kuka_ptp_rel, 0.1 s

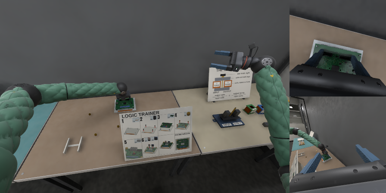R joints 26 42 1 105 -71 63 -57, 793 -370 477, 46 89 -7, 87 -43 23, 110. L joints 74 39 -100 88 -128 60 74, 898 215 42, 40 7 -91, 18 -98 0, 86. Torso joints 801. Base. Camera 148 1 766, 74 3 -68, 4 -100 0

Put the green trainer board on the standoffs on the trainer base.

L: PTP_REL {A1 -0.06, A2 0.50, A3 0.00, A4 0.57, A5 -0.20, A6 0.01, A7 0.12}
L: GRIP(76.0)
